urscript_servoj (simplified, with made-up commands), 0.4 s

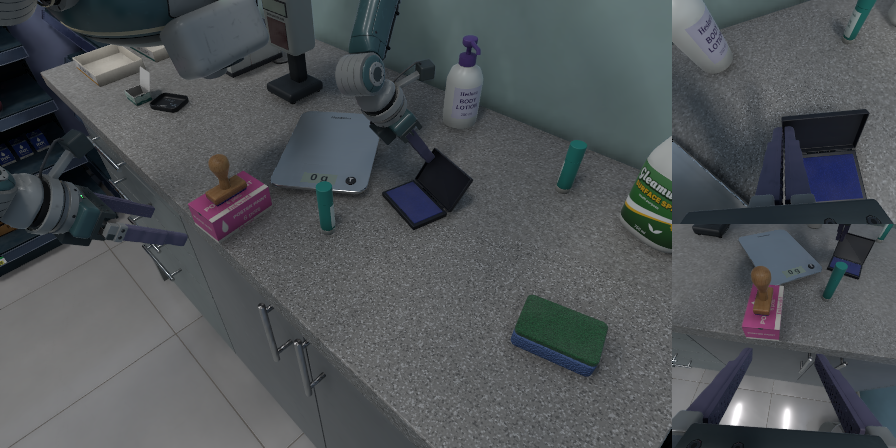R joints 39 100 -92 127 132 -29 77, 159 -204 113, 10 69 -72, 99 -15 0, 80. L joints 86 17 -131 90 -118 77 149, 378 208 63, 27 50 -82, 88 -48 0, 2. Torso joints 798. Camera 673 -436 569, -45 56 -69, 81 58 -6
right: servoj([0.6789, 1.7424, -1.6027, 2.2178, 2.3039, -0.5012, 1.3387])
right: rq_move(0)
left: servoj([1.5042, 0.2883, -2.2803, 1.5745, -2.0580, 1.3385, 2.6043])
left: rq_move(249)
set_torso([0.798])

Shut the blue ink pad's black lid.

right: servoj([0.6783, 1.7363, -1.6075, 2.2112, 2.3076, -0.4971, 1.3315])
left: servoj([1.2300, 0.0580, -2.2798, 1.4272, -2.3689, 1.7711, 2.7414])
left: rq_move(255)
set_torso([0.800])
